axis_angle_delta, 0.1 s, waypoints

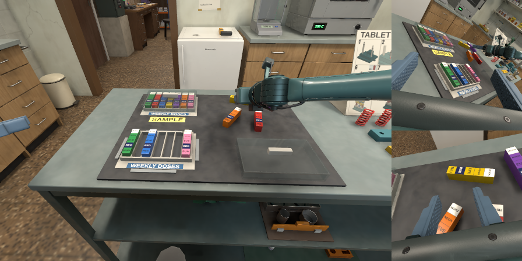R 644 -243 884, 84 -3 -54, -4 -100 -1, 48. L 450 312 967, 62 -78 -7, -70 -60 39, 110. Base. Camera 115 -10 1185, 77 -9 -63, -12 -99 0

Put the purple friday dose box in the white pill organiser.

right position: 2.3 -7.0 -0.1; rotation: -0.07 -0.26 -0.96 0.3
left position: 0.0 0.0 0.0
base: 0.0 0.0 0.0
